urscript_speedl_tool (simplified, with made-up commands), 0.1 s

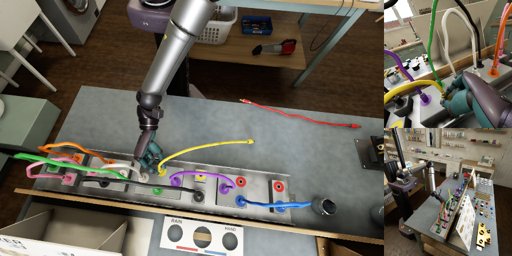R -106 589 120, 51 64 -57, -74 -1 -67, 2, tips 20 35 124, 17 58 125, 7 45 63, -10 43 56, -22 42 51. Base. Camera 1506, 1 91 42, 100 -1 0

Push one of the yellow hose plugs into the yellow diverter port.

speedl(in_tool([0.018, 0.004, -0.021, 0.00, 0.00, 0.00]), a=5)
rq_move(254)
set_thumb([0.000, 0.000, 0.000])
set_index([0.000, 0.000, 0.000])
set_middle([0.000, 0.000, 0.000])
set_ring([0.000, 0.000, 0.000])
set_little([0.000, 0.000, 0.000])
set_base([0.000, 0.000, 0.00])
